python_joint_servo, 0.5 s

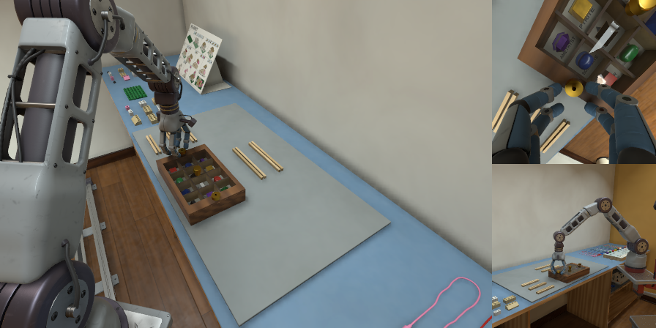R joints -6 42 91 0 48 -165, 914 66 841, -1 0 -100, -99 16 1, 34, tips 18 -25 147, 18 25 147, -18 25 147, -18 -25 146. Torso joints 345. Base. Camera 204 -323 1402, 76 15 -63, 19 -98 0
arm.servo_j([-0.106, 0.726, 1.582, 0.007, 0.842, -2.877])
arm.gripper.move(0.034)
arm.move_thumb(0.018, -0.025, 0.147)
arm.move_index(0.018, 0.025, 0.147)
arm.move_middle(-0.018, 0.025, 0.147)
arm.move_ring(-0.018, -0.025, 0.146)
torso.move(0.345)
base.move(0.000, 0.000, 0.000)

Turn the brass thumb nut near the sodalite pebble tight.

arm.servo_j([-0.102, 0.733, 1.568, 0.009, 0.847, -2.655])
arm.gripper.move(0.008)
arm.move_thumb(0.018, -0.016, 0.147)
arm.move_index(0.018, 0.019, 0.147)
arm.move_middle(-0.018, 0.016, 0.147)
arm.move_ring(-0.018, -0.016, 0.146)
